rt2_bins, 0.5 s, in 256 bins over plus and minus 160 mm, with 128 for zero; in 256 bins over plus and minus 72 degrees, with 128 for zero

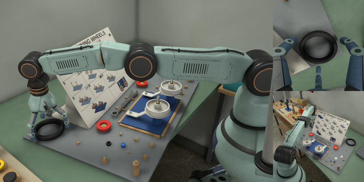R 634 277 41, 0 0 -100, 89 46 0, 127, tips 0 -72 147, 62 36 147, -62 36 147. Base. Camera 35 789 644, 35 -77 -53, -91 -42 0

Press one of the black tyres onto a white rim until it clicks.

0 128 128 121 128 128 128 39 128 133 128 125 126 128 132 125 128 128 128 128
